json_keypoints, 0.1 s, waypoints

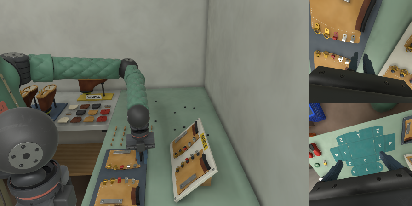R 548 -540 323, 0 0 -100, 0 100 0, 110. L 647 -12 68, 0 0 -100, 100 7 0, 16. Base. Camera 734 -809 707, -3 90 -43, 100 1 -4
{"right": {"points": [547.7, -540.6, 443.5, 547.5, -605.4, 323.4, 547.6, -475.4, 323.6]}, "left": {"points": [646.4, -12.3, 188.0, 664.7, -10.7, 68.0, 628.4, -13.4, 68.0]}, "base": [0.0, 0.0, 0.000]}

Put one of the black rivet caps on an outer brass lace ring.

{"right": {"points": [548.2, -541.0, 442.9, 548.0, -605.9, 322.8, 548.1, -475.9, 322.9]}, "left": {"points": [693.7, 58.8, 195.5, 711.9, 60.9, 75.5, 675.7, 57.2, 75.5]}, "base": [0.2, 0.0, -0.001]}
